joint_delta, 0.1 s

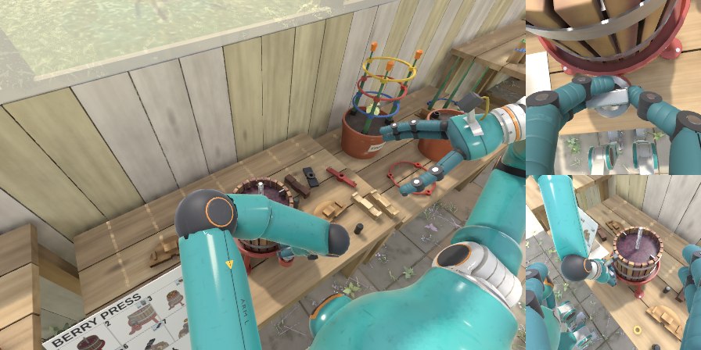R joints 47 91 52 129 130 -87 114, 279 -218 566, 52 66 -54, 78 -62 0, 126, tips 0 -75 146, 12 74 147, -12 74 147. L joints 139 19 -103 117 -100 71 26, 375 -66 193, 47 7 -88, -18 -97 -17, 22, tips 0 21 144, 12 -7 142, -12 -30 147. Torso joints 427. Base. Camera 136 176 905, 56 -35 -75, -54 -84 -1

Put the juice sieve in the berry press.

L498499499498498499499485t500480492i500501500m500532487 B500500500
